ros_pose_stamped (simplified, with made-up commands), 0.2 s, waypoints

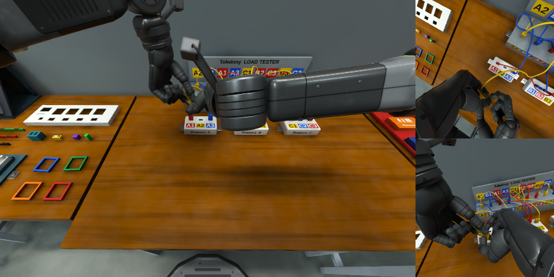R 541 42 164, 30 64 -71, 91 -42 1, 5, tips 17 32 107, 18 60 107, 7 45 63, -10 43 56, -22 42 51. L 543 48 182, -28 -65 -71, -27 -65 71, 0, tips 15 -36 125, 16 -57 126, 6 -44 74, -10 -40 66, -21 -39 59. Base. Head 0 36. Camera 199 0 427, 65 0 -76, 0 -100 0
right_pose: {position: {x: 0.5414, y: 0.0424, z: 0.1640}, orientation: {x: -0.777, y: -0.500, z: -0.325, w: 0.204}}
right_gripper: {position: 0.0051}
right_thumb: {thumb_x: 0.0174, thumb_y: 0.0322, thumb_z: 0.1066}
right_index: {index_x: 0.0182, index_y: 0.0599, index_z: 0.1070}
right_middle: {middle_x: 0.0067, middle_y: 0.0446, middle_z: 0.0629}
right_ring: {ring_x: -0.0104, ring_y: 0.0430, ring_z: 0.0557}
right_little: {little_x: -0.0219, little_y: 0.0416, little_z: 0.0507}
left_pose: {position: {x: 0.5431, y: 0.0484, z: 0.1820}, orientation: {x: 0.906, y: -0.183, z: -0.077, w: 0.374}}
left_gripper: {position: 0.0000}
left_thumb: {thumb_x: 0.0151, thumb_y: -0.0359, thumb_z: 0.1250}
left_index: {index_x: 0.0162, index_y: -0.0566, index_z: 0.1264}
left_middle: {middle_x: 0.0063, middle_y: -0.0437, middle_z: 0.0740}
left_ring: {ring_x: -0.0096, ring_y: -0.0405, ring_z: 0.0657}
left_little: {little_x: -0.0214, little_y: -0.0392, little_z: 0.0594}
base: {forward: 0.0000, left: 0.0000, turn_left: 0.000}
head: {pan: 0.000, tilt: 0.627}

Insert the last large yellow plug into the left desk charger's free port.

right_gripper: {position: 0.0000}
right_thumb: {thumb_x: 0.0174, thumb_y: 0.0362, thumb_z: 0.1046}
right_index: {index_x: 0.0192, index_y: 0.0549, index_z: 0.1040}
right_middle: {middle_x: 0.0067, middle_y: 0.0446, middle_z: 0.0628}
right_ring: {ring_x: -0.0107, ring_y: 0.0425, ring_z: 0.0561}
right_little: {little_x: -0.0214, little_y: 0.0415, little_z: 0.0507}
left_pose: {position: {x: 0.5428, y: 0.0480, z: 0.1821}, orientation: {x: 0.906, y: -0.183, z: -0.077, w: 0.375}}
left_thumb: {thumb_x: 0.0161, thumb_y: -0.0509, thumb_z: 0.1199}
left_index: {index_x: 0.0182, index_y: -0.0446, index_z: 0.1213}
left_middle: {middle_x: 0.0063, middle_y: -0.0437, middle_z: 0.0710}
left_ring: {ring_x: -0.0096, ring_y: -0.0405, ring_z: 0.0627}
left_little: {little_x: -0.0204, little_y: -0.0392, little_z: 0.0564}
base: {forward: -0.0001, left: 0.0000, turn_left: 0.000}
head: {pan: -0.003, tilt: 0.627}
